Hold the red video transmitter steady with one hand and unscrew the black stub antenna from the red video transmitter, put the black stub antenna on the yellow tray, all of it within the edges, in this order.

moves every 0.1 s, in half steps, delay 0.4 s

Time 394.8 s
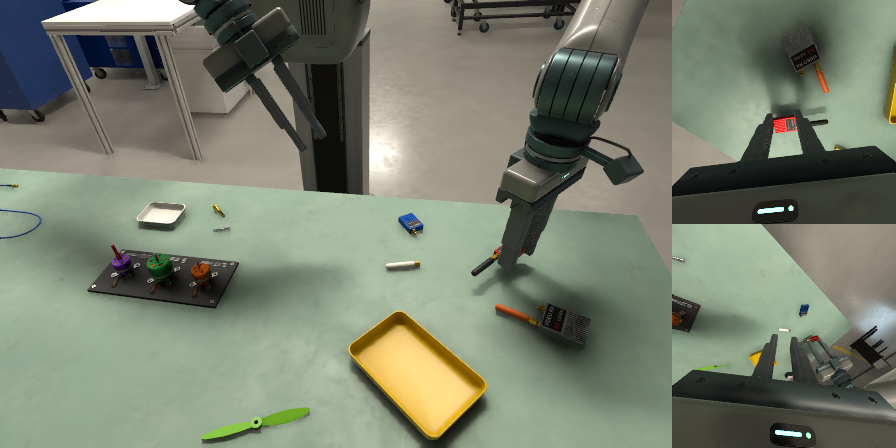C540 R490576389552581474585453525024e381520450 L563612363498600501420499440039e604524436

R539510489541560458500 L441492502490566539500
R537508489543560457500 L439492500485566541500
R539508489543558457500 L439490501482566543500
R538508491546556456500 L441490500478562541500
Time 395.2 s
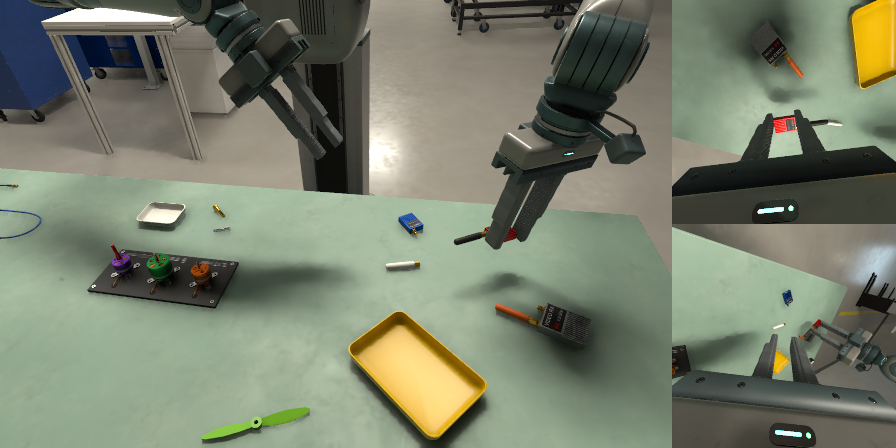C540 R497578386560574470574434484024e382524449 L556605363482598504407484467039e605524437

R539508489546554454500 L443490501476560541500
R539510489548552454500 L449492501478552537500e494528494
R542512488548550454500e520544492 L458492501480542531500e496526494
R552518483545546458500e533548488 L468492502483530522500e494520492
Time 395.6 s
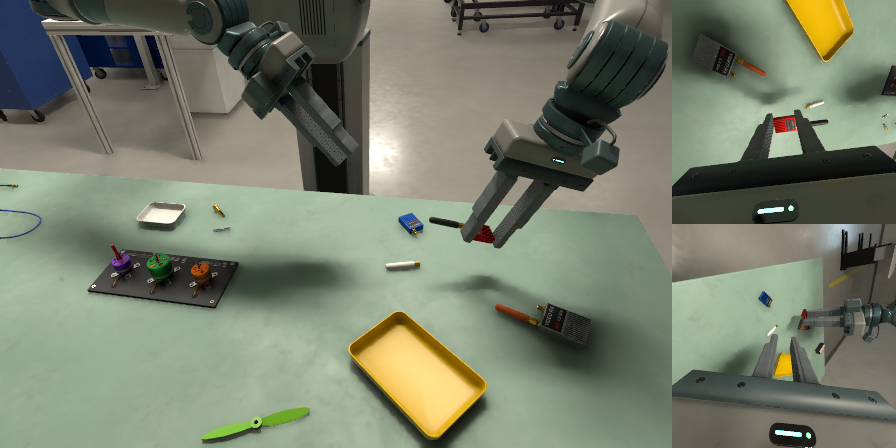C540 R503580384566567467546428447024e384528448 L546604363461592506408461504039e606530437

R560526477541538463500e547552485 L479494502487520515500e496518494
R564534476529526474500e558552483 L489496503493512508500e494510494
R558536476e562546484
R546530481e552536489
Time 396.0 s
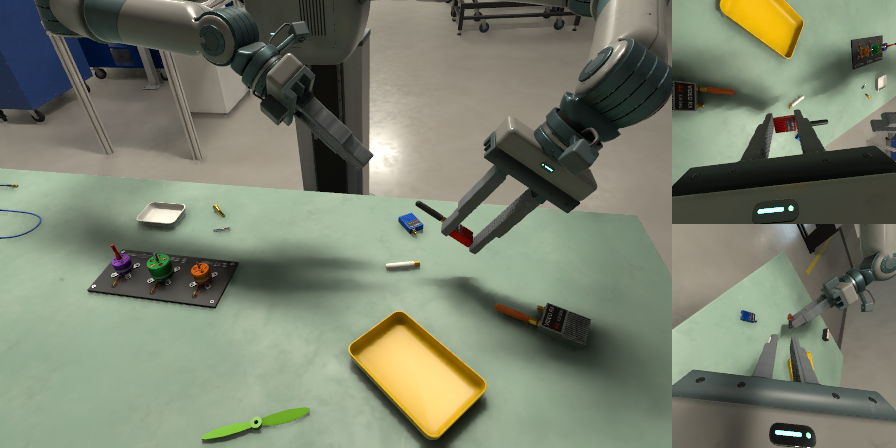C540 R510582381572559464510439422024e386535447 L539603362447584508421447531039e606534436

R530520486e540526492
R516508495e525516495
R506504500e513510498
Re507504498
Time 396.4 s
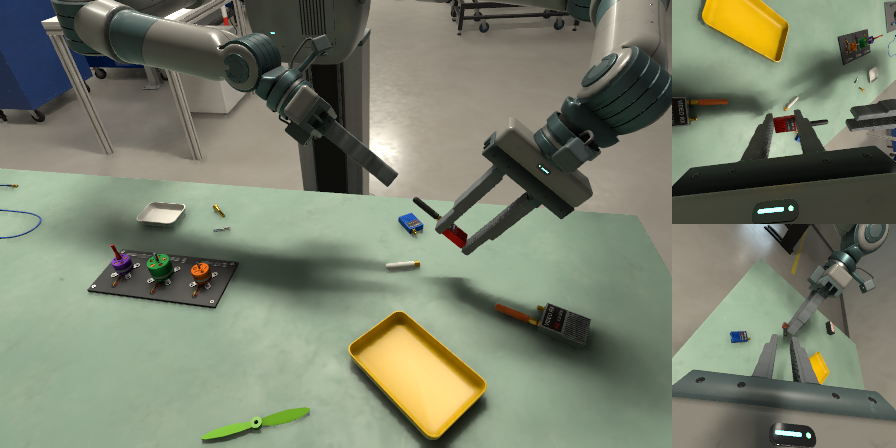C540 R519588377575555463495449414024e395542444 L538603362444583508425445537039e606535436

hold
hold
hold
R506502500501500498494 Le494498494
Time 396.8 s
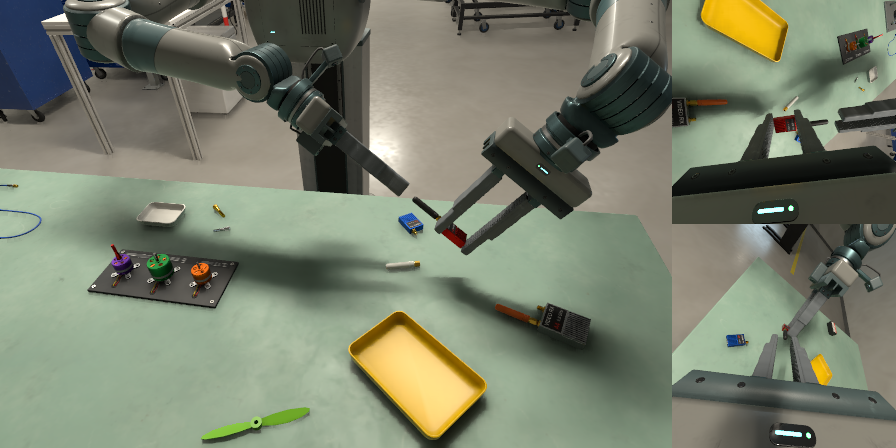C540 R522589376575555463494449414024e397543444 L538603362444583508425446537039e606535436

R514508494
R527516488
R532522485
R531520487
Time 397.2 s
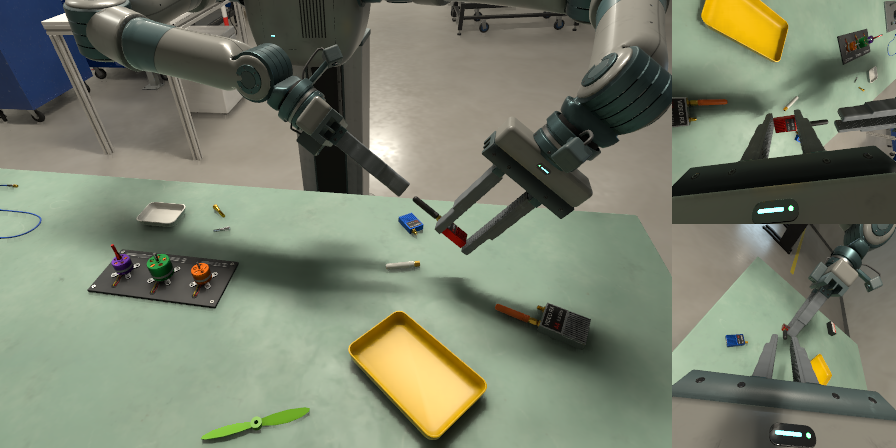C540 R522589376575555463494449414018e398543444 L538603363444583509425445537039e606536436

R523514488
R514508496
hold
hold
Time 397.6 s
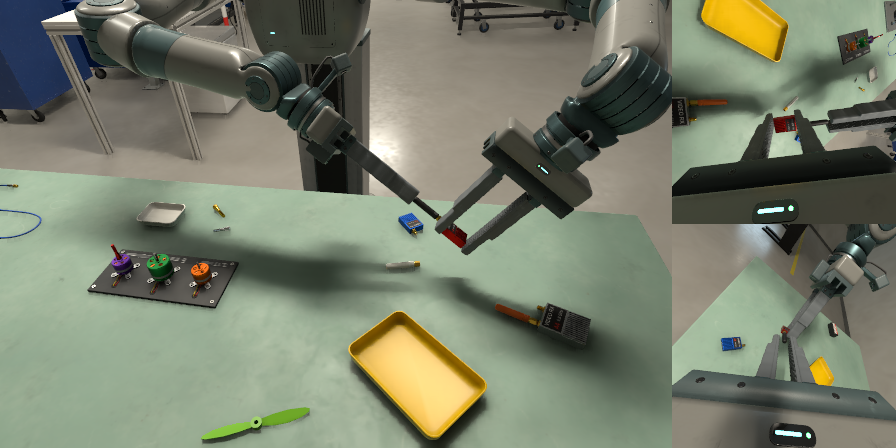C540 R526593373575555463494450414018e403546443 L538603362444583509425445537039e606535436

R499498502500500500482
hold
hold
hold
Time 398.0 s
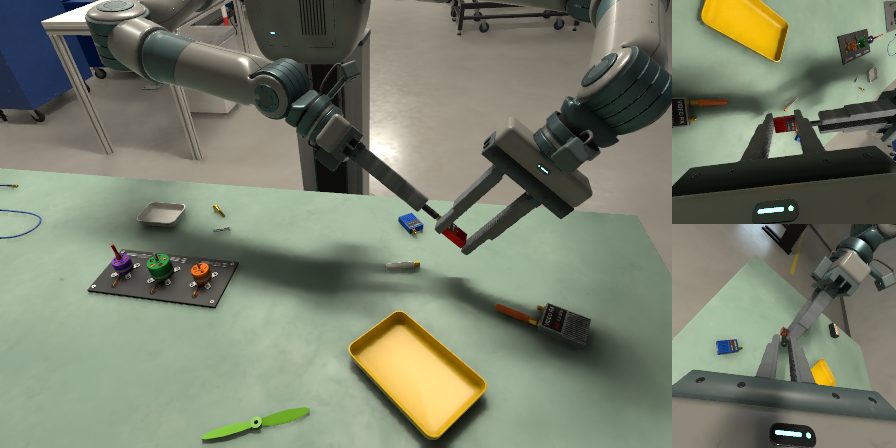C540 R528594372575554463494450414018e406547443 L538603362444583509425445537039e606535436

R499496504496498501500
R499496504474482510500
R499496504446462525500
R499496504418442539500
R499496504401428548500
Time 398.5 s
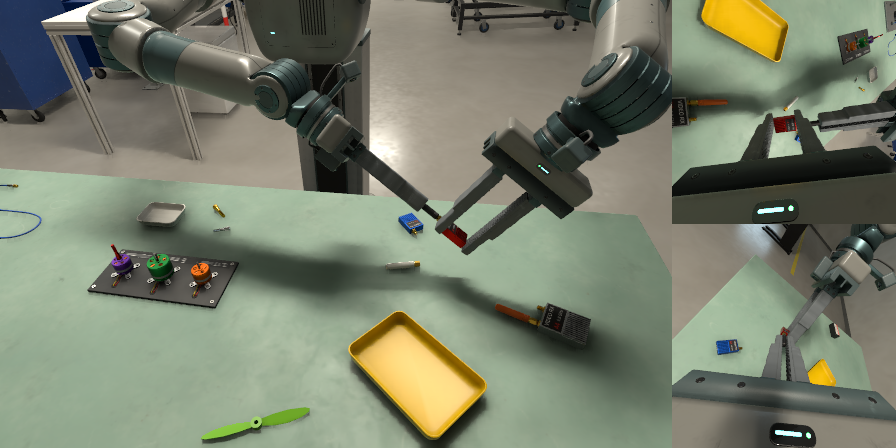C540 R528594372575555463494450414008e406547443 L538603362444583508425446537039e606535436

R499498504391422551500
R497498503387418552500
R497498503386418554500
R497496503386418554500
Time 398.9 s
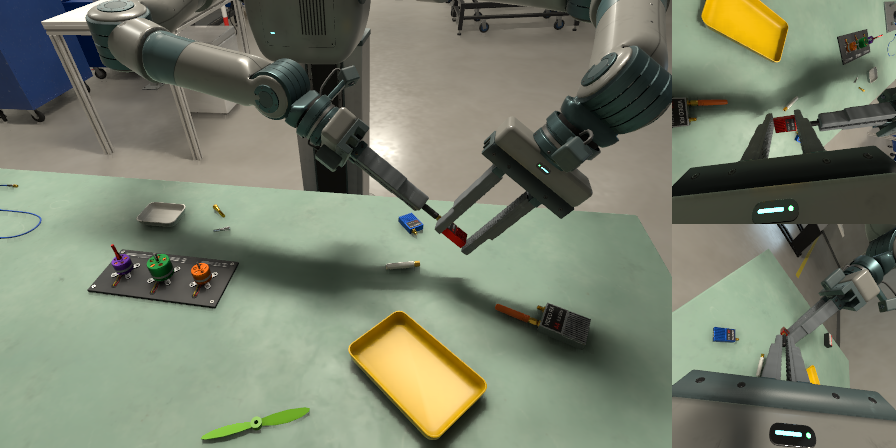C540 R528594372575555463519428433008e406547443 L538603362444583508425445537039e606535436

R497496503384418555500
R499496504384416555500
R497496503384416555500
R497496503386418556500
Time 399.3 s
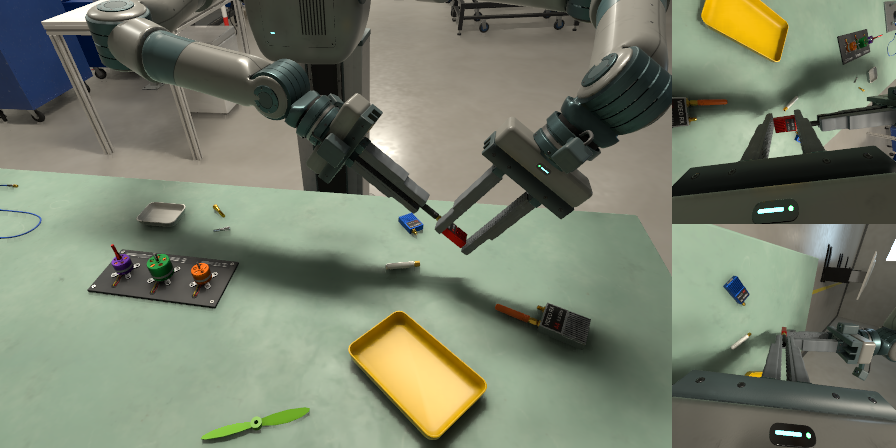C540 R528594372575554463559419501008e406547443 L538603362444583509425445536039e606535436

R496496505386418554500
R496496505386418556500
R496496505384416555500
R497496503384416555500
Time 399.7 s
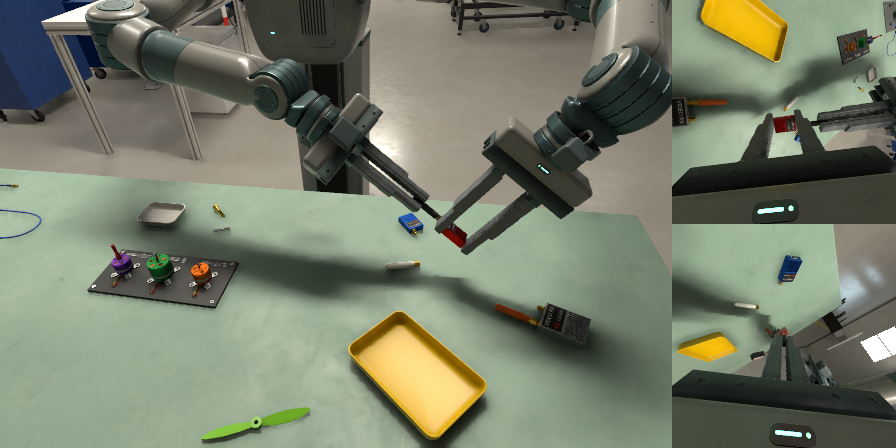C540 R528594372575554463561463570008e405547443 L538603362444582509425445536039e606535436

R497496503386418556500e504496499
R497496503386418556500
R496496505384418555500
R496496505384418555500
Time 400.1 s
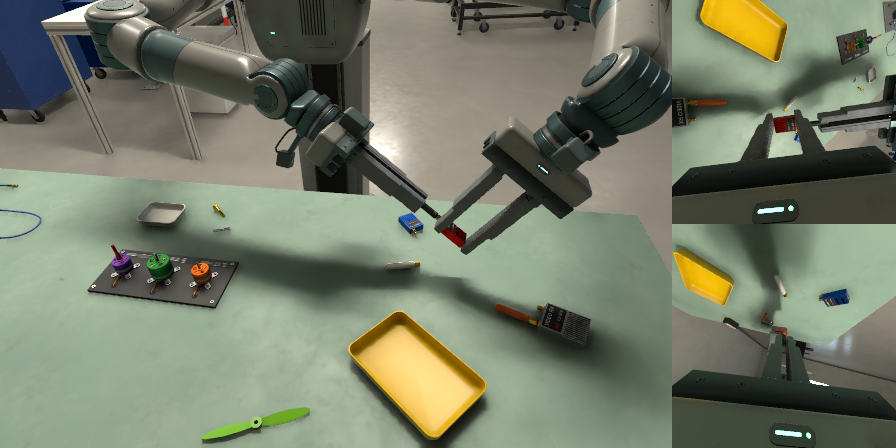C540 R528594372575554463523531592008e405547443 L538603363444582509425445537039e606535436

R496496505384418555500
R497494503386418556500
R497494503386418556500
R497494503386418554500
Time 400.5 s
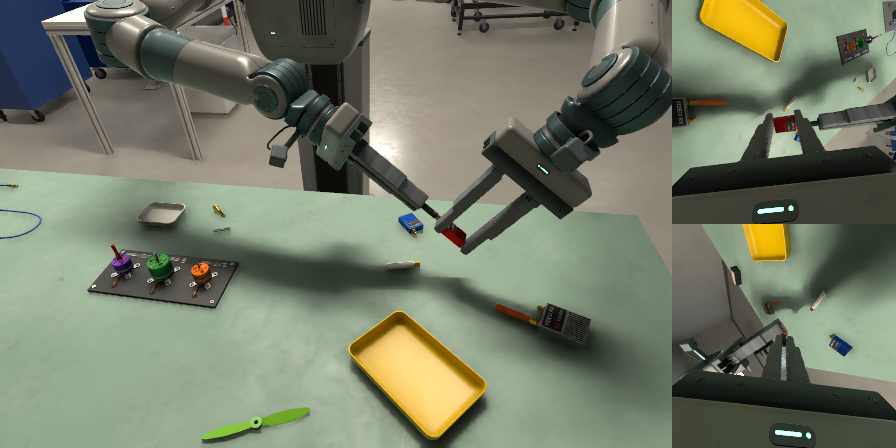C540 R528594372575554463469579553008e405546443 L538603363444582509425445537039e606536436

R496496505394424550500
R496496505406432544500
R496496505433454531500
hold
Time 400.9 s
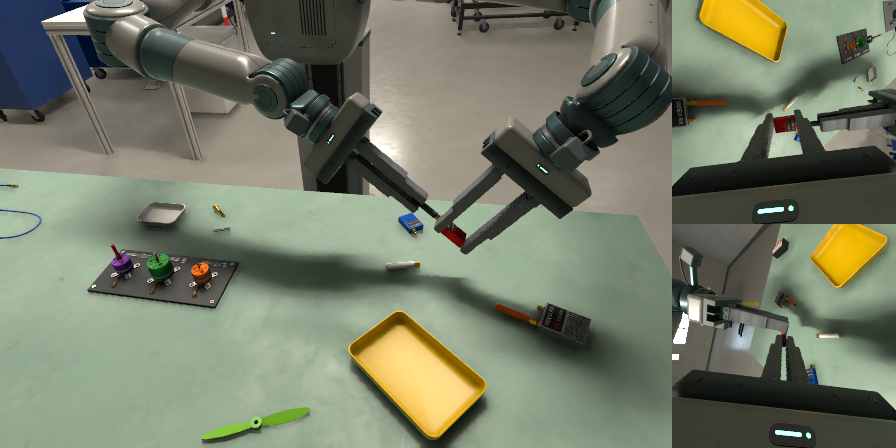C540 R528594372575555463436574480008e405545442 L538603363444582509425445537039e606536436

hold
hold
hold
hold
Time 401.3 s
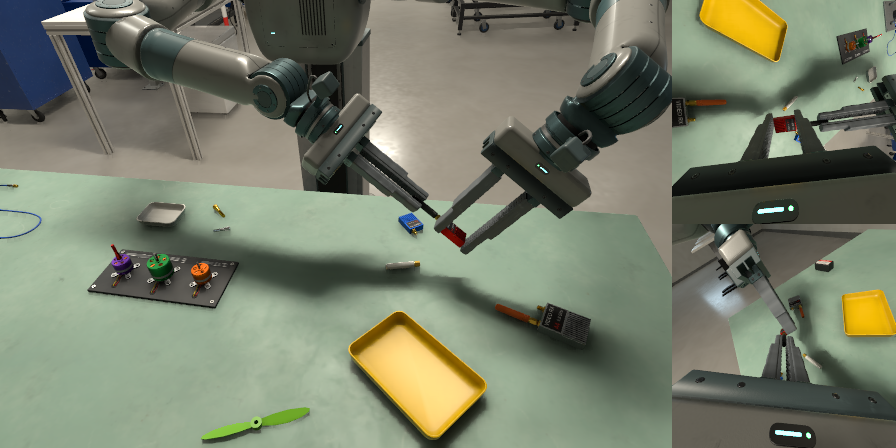C540 R528594372575554463439537430008e405546442 L538603363444583509425445537039e606535436

R499496502500500500510
R499498502505504497509
R501498503528520486500
R501498503553538473500
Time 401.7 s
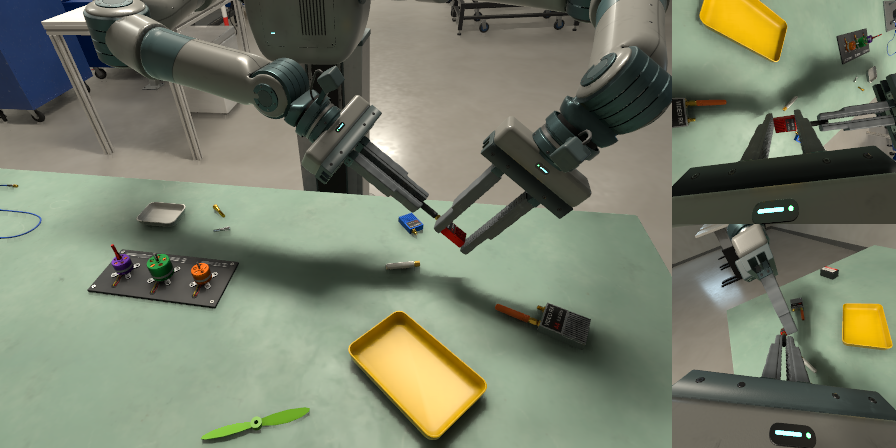C540 R528594372575554463440533427008e405545442 L538603363444583509425445537039e606535436

R501498503580558460500e506504500
R499498504599570454500
R499498504609578449500
R499498504614582446500
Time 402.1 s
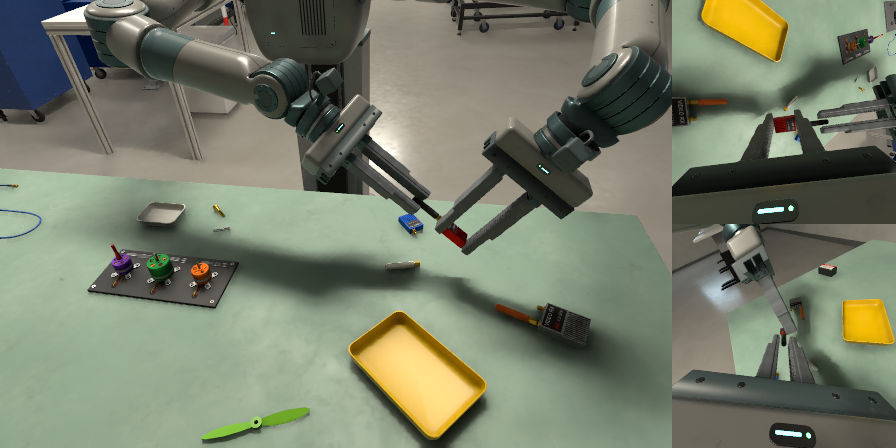C540 R528594372575554463437545437017e405546443 L538603362444583509425445537039e606536436

R499498504614582446500
R499498504614582444500
R499496504614582444500e504502499
R499496504614584444500
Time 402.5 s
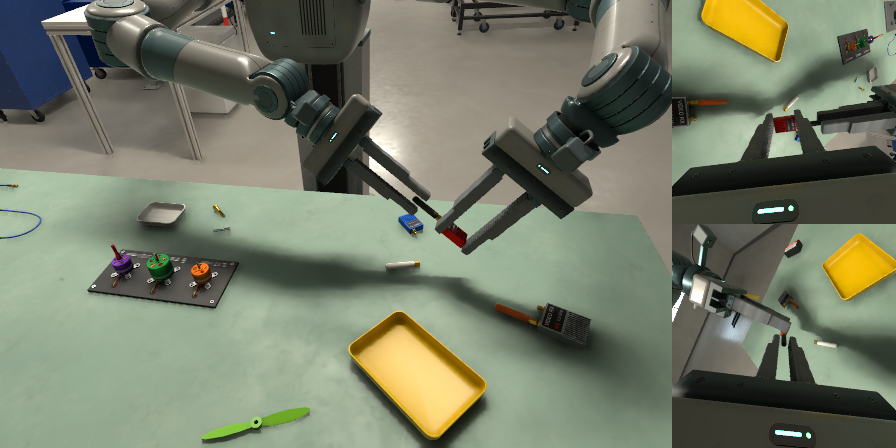C540 R528594372575555463441581500017e406546442 L538603362444583509425445537039e606535436

R499496504614584446500
R499498504614582446500
R499498504614582446500
R499498504614582444500
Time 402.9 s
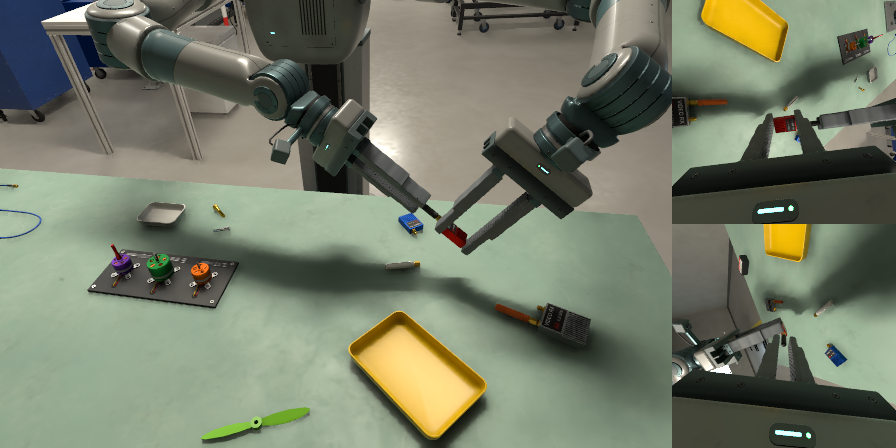C540 R528594372576554463483571569017e406545442 L538603362444583509425445537039e606535436

R499498504616584445500
R499498504616584445500
R499496504614584444500
R499496504614584446500e507500498
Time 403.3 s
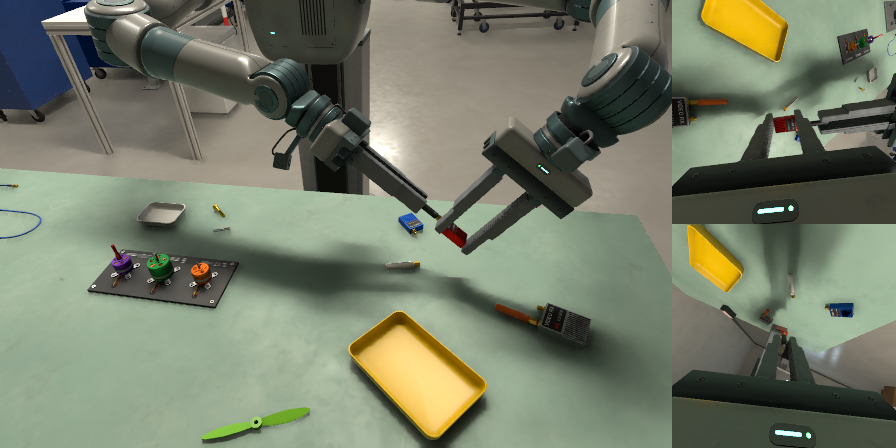C540 R528594372576554463535514593017e406545442 L538603362444583509425445537039e606535436

R499496504614582446500 Le494502494
R499498504614582446500
R499496504614582444500
R499498504614584444500
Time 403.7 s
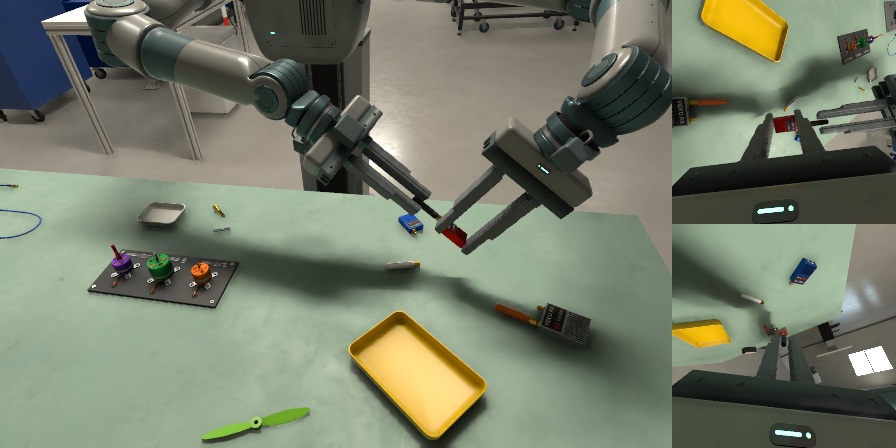C540 R528594372575554463565447555017e406545442 L538603362444583509425445537039e606536436

R497498503616584445500
R497498503614582446500e504498499
R499498504606576450500
R499496504592568456500
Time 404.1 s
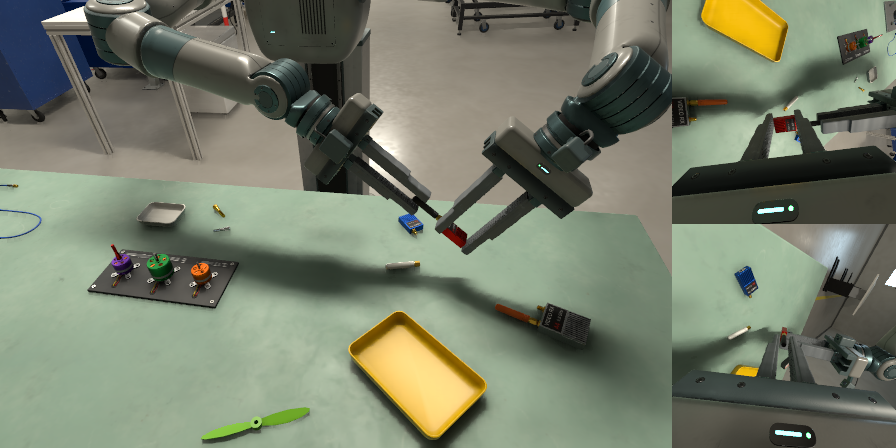C540 R528594372576554463551416482017e406544442 L538603362444583508425445537039e606535436

R501496504564546470500
hold
R499498504515510492500
R499498504505504497483
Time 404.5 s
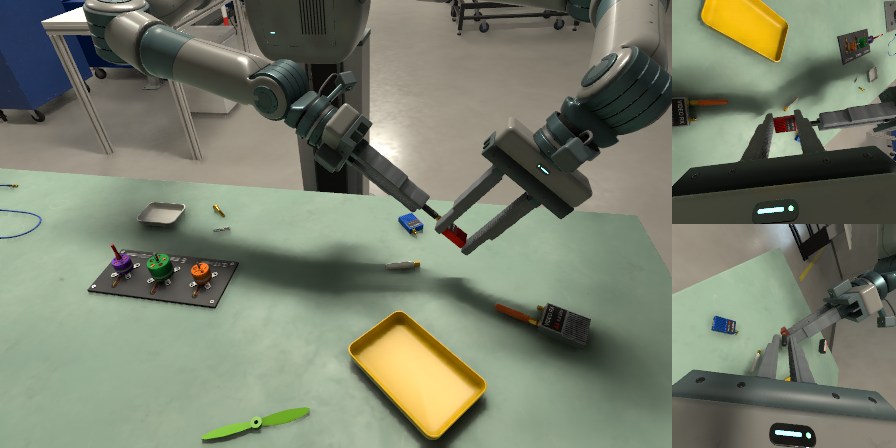C540 R528594372576554463507437423017e406543442 L538603362444583509425445537039e606536436

hold
hold
hold
R499498504495496503500
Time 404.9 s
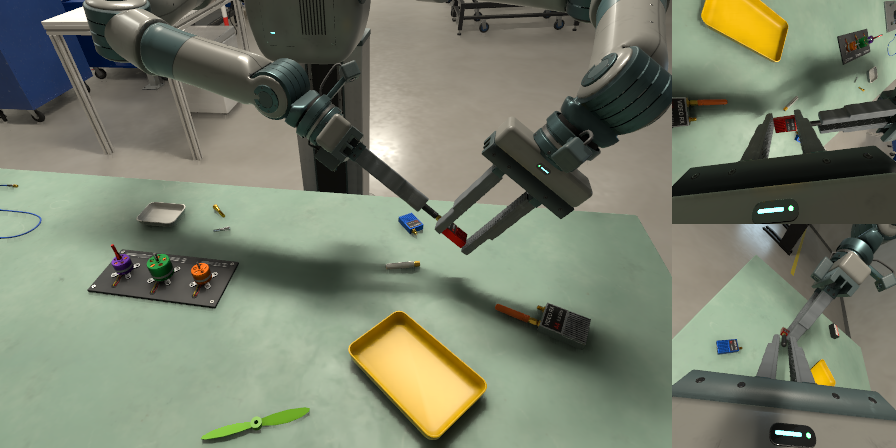C540 R528594372576554463494450414008e406543442 L538603362444583509425445537039e606536436

R497498503473480512500
R497498503446462525500
R497496503419442537500
R499496504401430546500
R499496504391422551500
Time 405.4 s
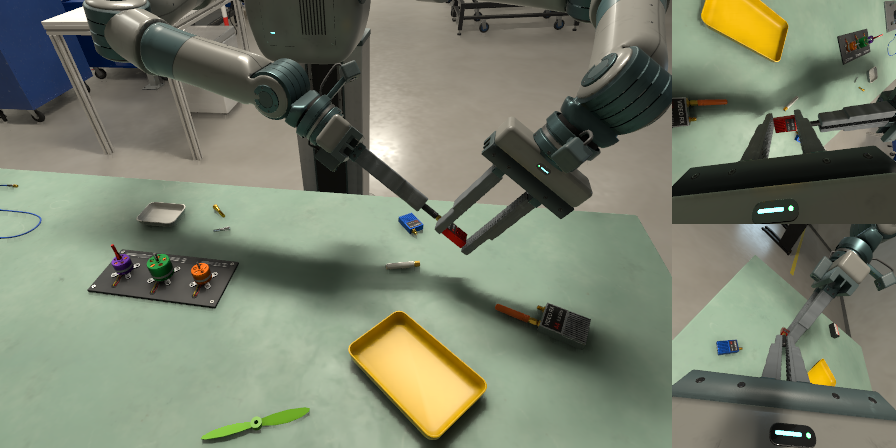C540 R528594372575554463495449414008e406543442 L538603362444583509425446537039e606536436

R499496504386420554500
R497496503386418554500
R497496503384418555500
R497496503384418555500
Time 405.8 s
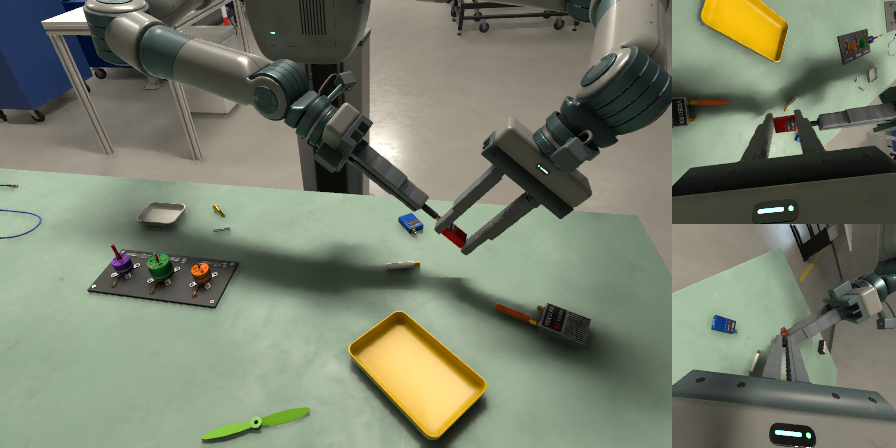C540 R528594372576554463531421447008e406544442 L538603362444583508425445536039e606536436

R497496503384418555500
R497496503386418554500
R497496503386418554500
R497496503384416553500
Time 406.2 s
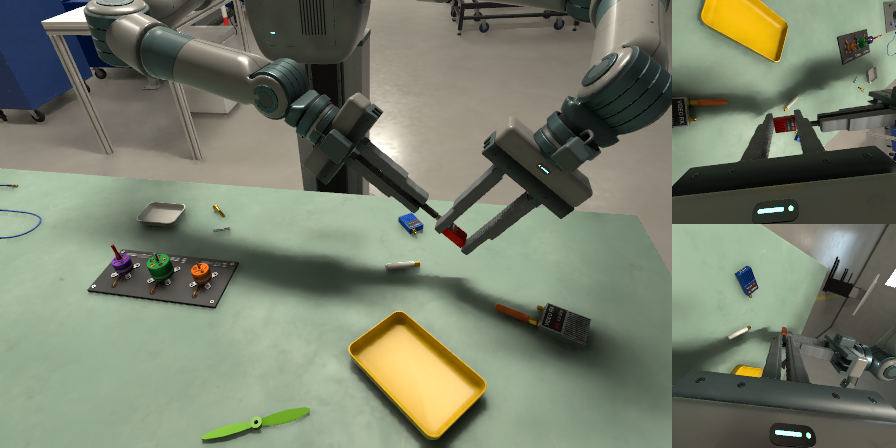C540 R528594372575554463564426521008e406545442 L538603362444583508425445536039e606536436

R497496503384416555500
R496496505384416555500e502502501
R496496505384418555500
R496496505384418555500
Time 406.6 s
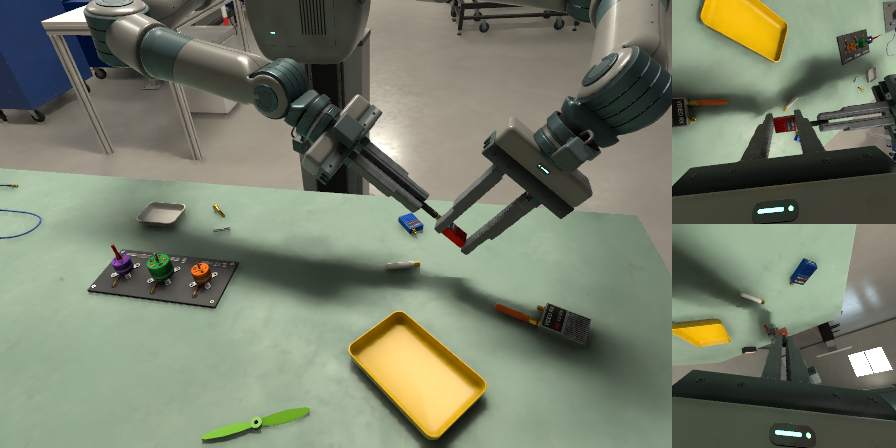C540 R528594372575554463555479581008e405545442 L538603362444582509425445536039e606536436

R496496505386418556500 L499498502
R496496505386418556500
R496496505386418556500
R496496505386416556500
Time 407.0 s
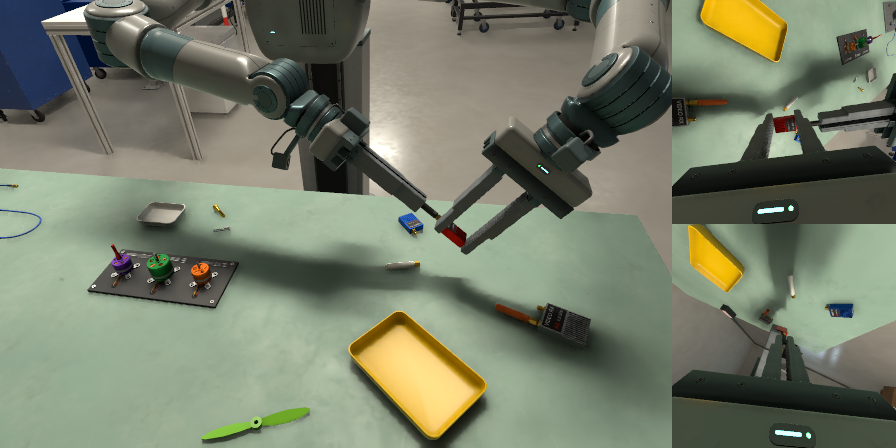C540 R528594372575554463509547588008e405545443 L538603363444582509425445537039e606535436

R496496505386416556500
R496496505386416554500
R496496505386418554500
R496496505394424550500
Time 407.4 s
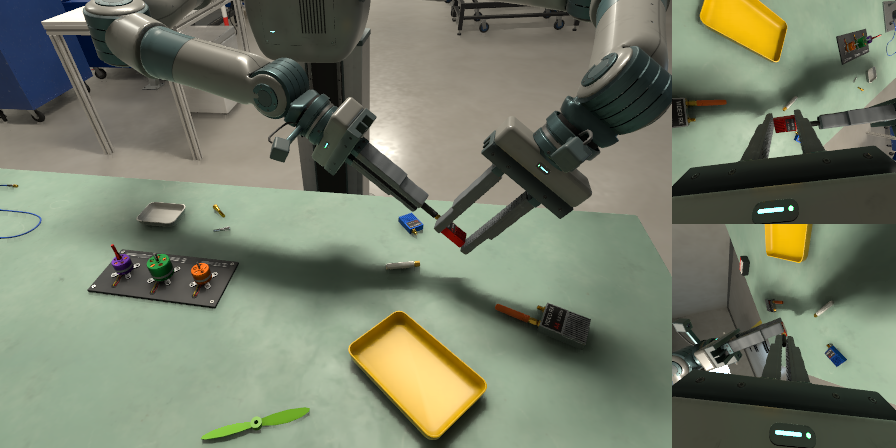C540 R528594372575554463458583537008e405545443 L538603363444582509425445537039e606535436

R496496505406432544500
R496496505435454532500
R496496505463474518500
hold
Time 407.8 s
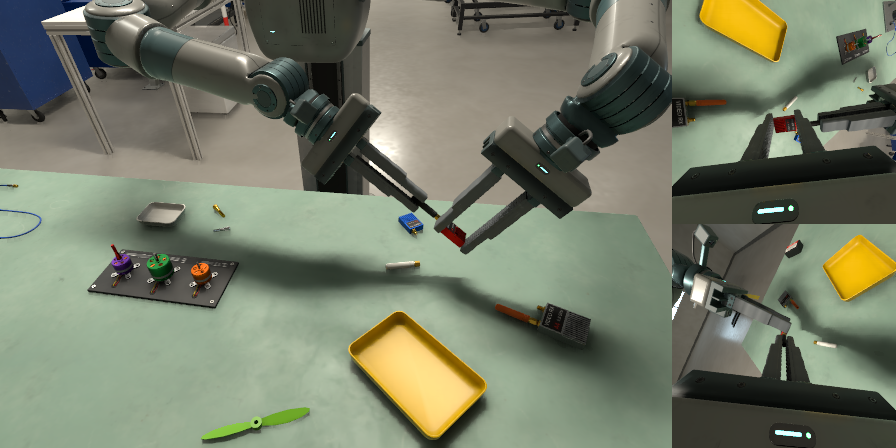C540 R528594372575554463434565462008e405545443 L538603363444582509425445537039e606535436

hold
hold
hold
R499498504501500498510
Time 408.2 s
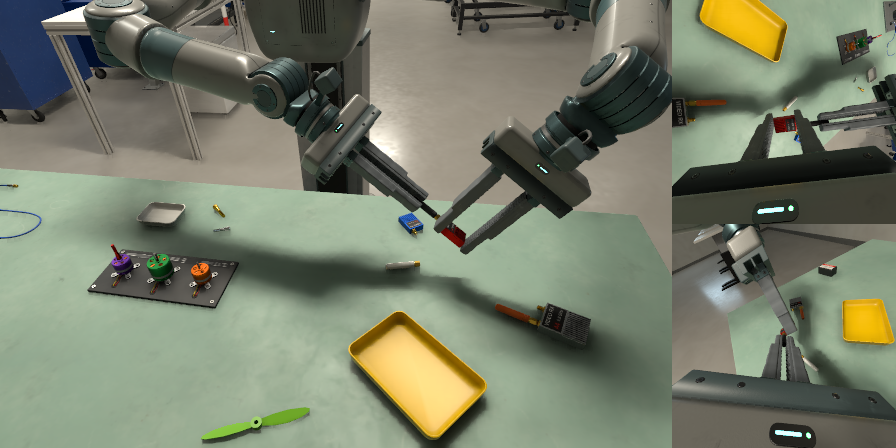C540 R528594372575554463440534428008e405545443 L537603363444582509425445537039e606535436

R501500503505504497509
R501500503528520486500
R501498503554540475500
R501498504582558461500e509502497
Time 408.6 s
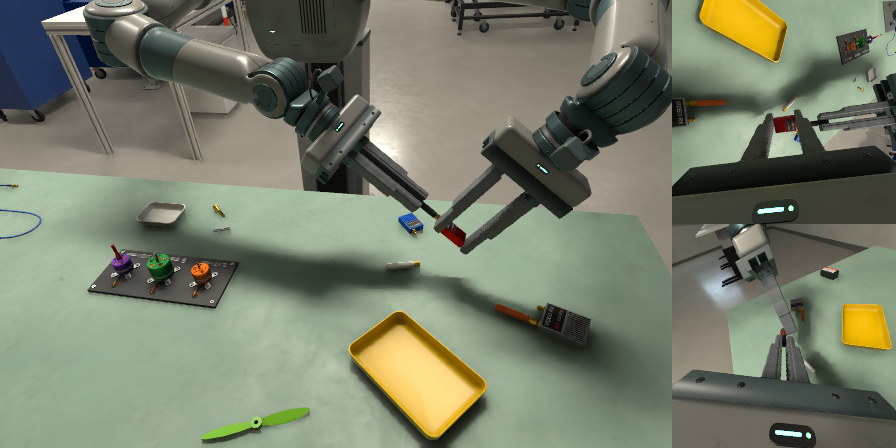C540 R528594372575554463440533427008e405545443 L537603363444582509425445537039e606535436

R499496504599572454500 Le495504496
R499498504609578449500e507502498
R499496504612582445500 Le493494496
R499498504614582444500
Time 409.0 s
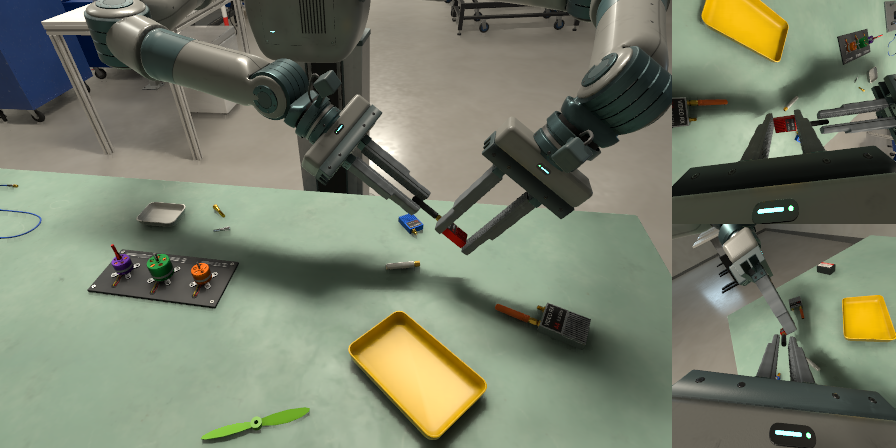C540 R528594372575554463436550442017e406545442 L538603362444583508425446537039e606535436

R499496504614582444500
R499496504614582444500
R499498504614584446500
R499498504614584446500
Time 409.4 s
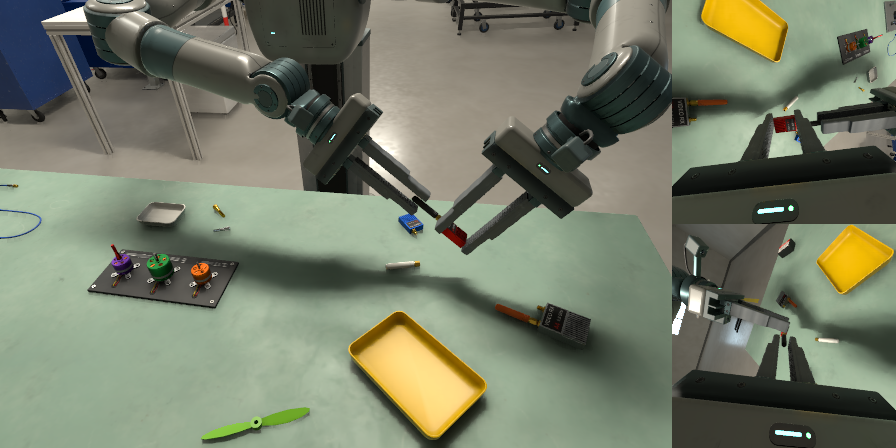C540 R528594372575555463445583509017e406544442 L538603363444583509425445537039e606535436

R499498504614582444500
R499498504614582444500
R499498504614582444500
R499496504616584445500
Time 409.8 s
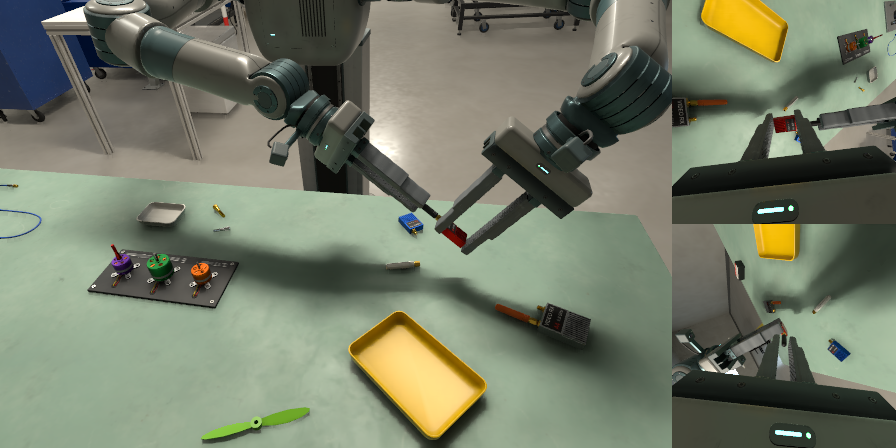C540 R528594372575554463489566575017e406544442 L538603362444583509425446537039e605535436

R499496504616584445500
R499496504614584446500
R499498504614582446500e504496501
R499498504614582446500 Le497508497
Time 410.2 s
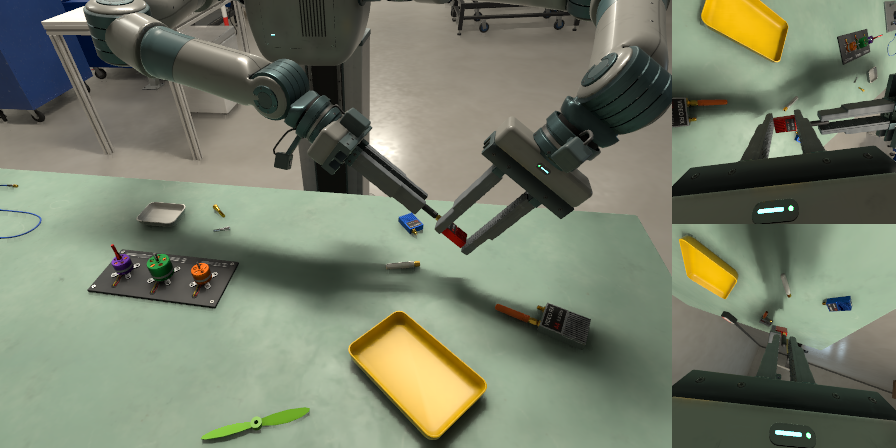C540 R528594372576554463546496589017e406545442 L538603362444583509425446537039e605535436

R499498504614582444500
R499500504614584444500
R499498504616584445500
R499496504616584447500
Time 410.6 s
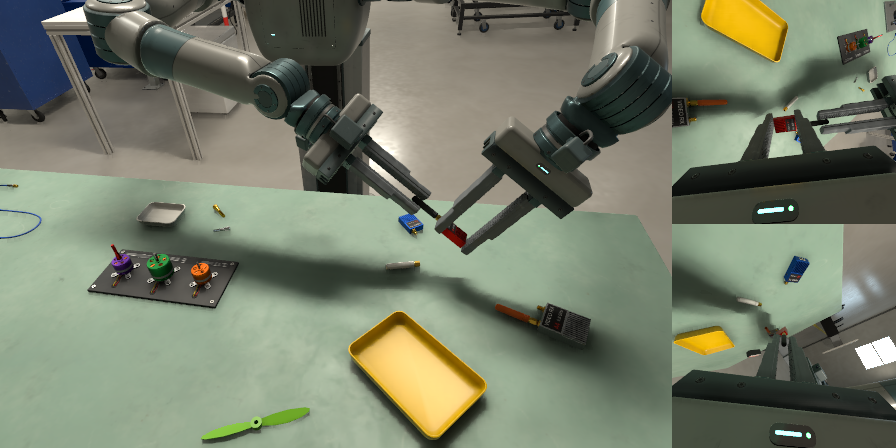C540 R528594372575554463566441547017e406543442 L538603362444583509425445537039e605534436

R499496504614582446500
R499496504606576450500e506486500
R499498504592568456500
R499496504564546470500
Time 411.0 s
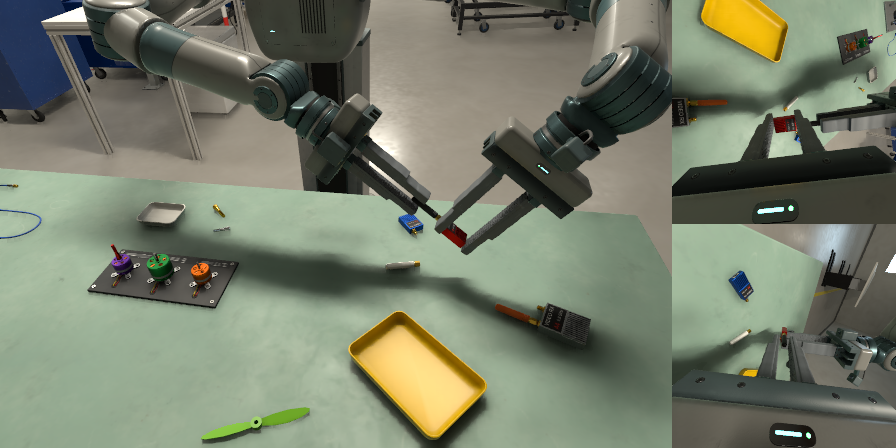C540 R528594372576554463541417463017e406542442 L538603362444583509425445537039e606535436

hold
hold
R497496503505504497483
hold
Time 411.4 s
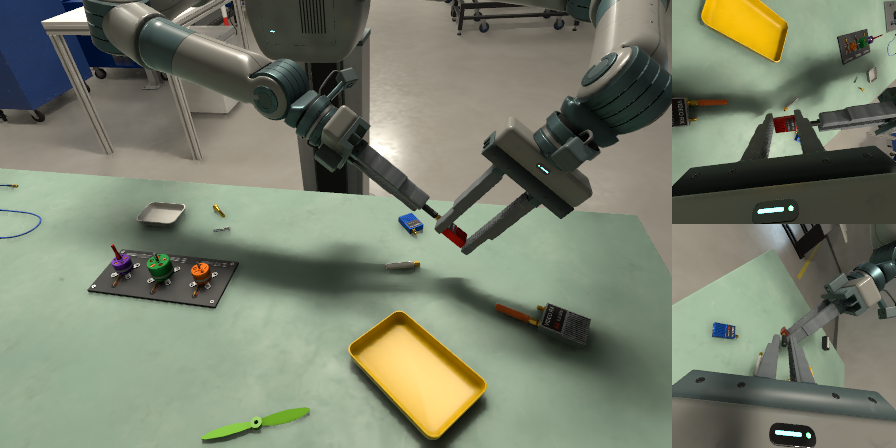C540 R528594372575554463499444417017e407538442 L538603362444583509425445537039e606535436

hold
R499498504
R499498504495496503500
R499498504473482512500
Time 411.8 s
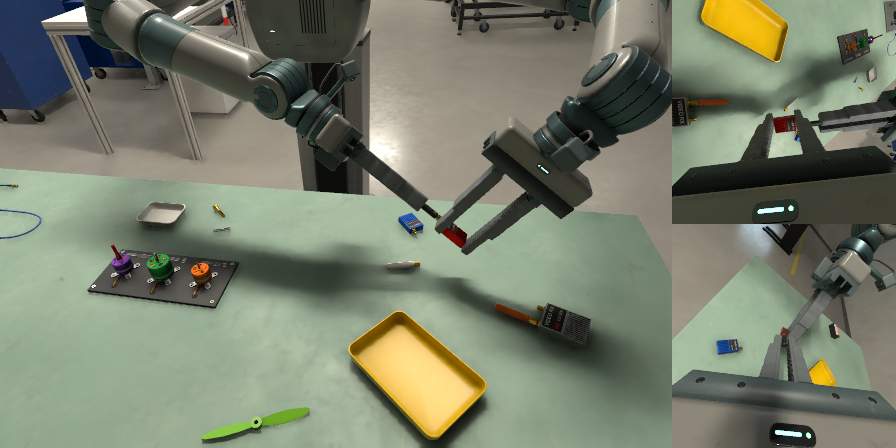C540 R528594372575555464494450413008e407538442 L538603362444583509425446537039e606535436

R499498504446462525500
R499498504419442537500
R497496503401428546500
R497496503391422551500
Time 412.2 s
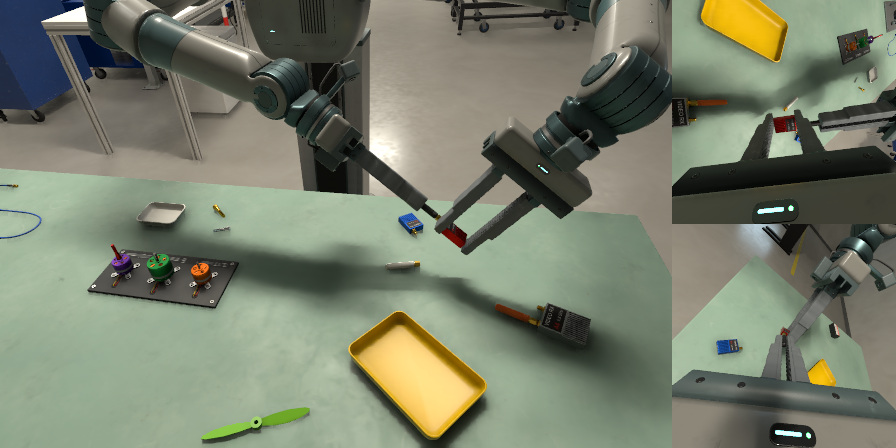C540 R528594372575555464497447415008e407538442 L538603362444583508425446537039e606535436

R497496503386420554500
R499496504384418553500
R499496504384418553500
R497496503384416553500
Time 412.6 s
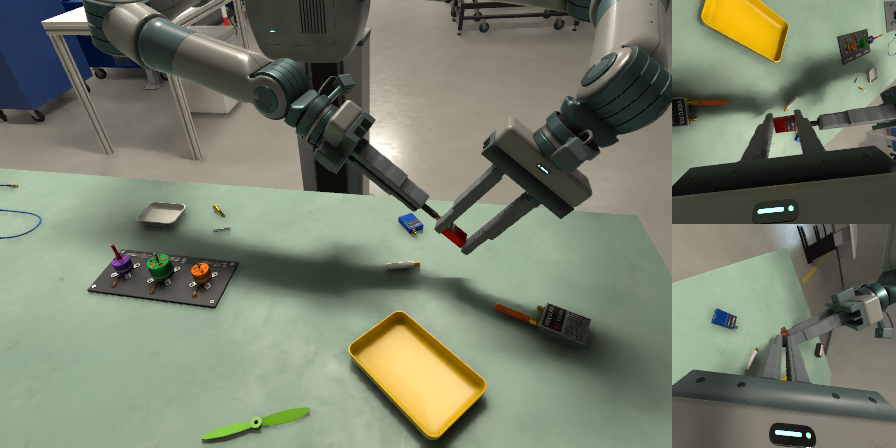C540 R528594372575555464537419455008e406541442 L538603362444583508424445536039e606535436

R497496503384416553500
R496496505384418555500
R498496506384418555500
R498496506384418555500
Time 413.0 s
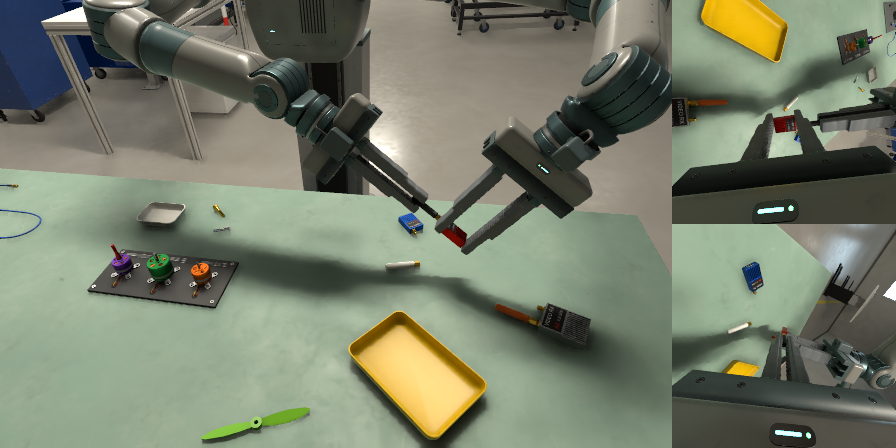C540 R528594372575555463565430530008e406543442 L538603362444583509425445536039e606535436

R498496506386416556500
R497496503386416554500
R497496503386416554500
R496496505386418554500
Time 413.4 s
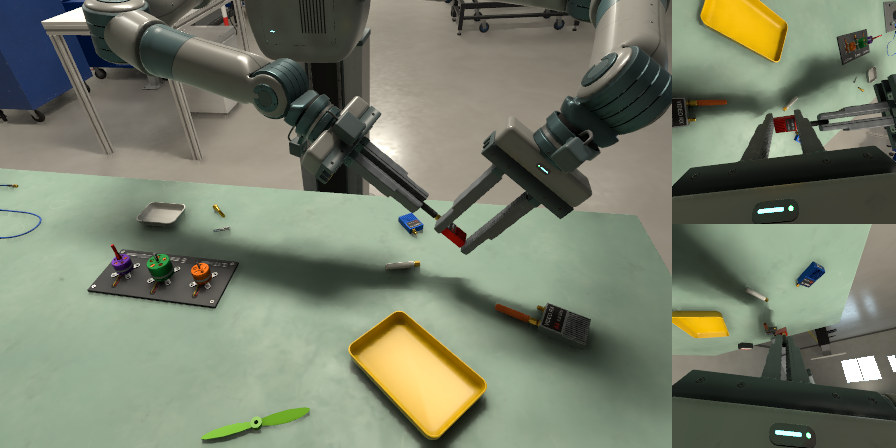C540 R528594372575554463546497589008e406544442 L538603363444582509425445537039e606535436

R496496505384418555500
R496496505384418555500
R496496505384416555500
R496496505386416556500
